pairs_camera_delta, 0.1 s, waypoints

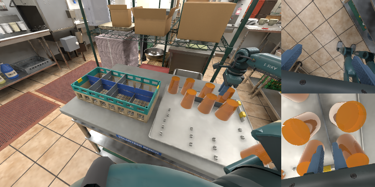R 451 -10 600, -1 74 68, 40 -62 68, 20. L -517 117 258, 0 74 67, 95 -20 23, 110. Base. Head -18 42. Camera 517, 0 -74 -67

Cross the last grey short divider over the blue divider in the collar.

R: position x=+4 y=+25 z=+25 rotation rx=+0.1 ry=+0.1 rz=+0.0 | L: position x=+1 y=+0 z=+0 | base forward=+0 left=+0 turn_left=+0.0 | head pan=-0.6 tilt=+0.0
